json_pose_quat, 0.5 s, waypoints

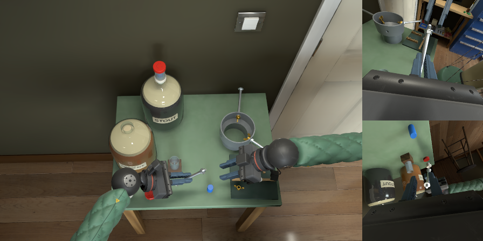R 632 169 192, 11 73 -68, -96 24 11, 29. L 645 286 156, 1 -92 -40, -100 -2 1, 8. Base. Camera 299 373 1297, 44 -8 -90, -19 -98 0
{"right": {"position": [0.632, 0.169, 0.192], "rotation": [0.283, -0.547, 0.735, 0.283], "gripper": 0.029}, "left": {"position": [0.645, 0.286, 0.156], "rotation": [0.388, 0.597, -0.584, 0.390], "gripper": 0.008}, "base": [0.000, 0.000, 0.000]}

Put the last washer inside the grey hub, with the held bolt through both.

{"right": {"position": [0.630, 0.062, 0.120], "rotation": [0.372, -0.450, 0.778, 0.231]}, "left": {"position": [0.722, 0.255, 0.174], "rotation": [0.258, 0.690, -0.619, 0.273], "gripper": 0.000}, "base": [0.000, 0.000, 0.001]}
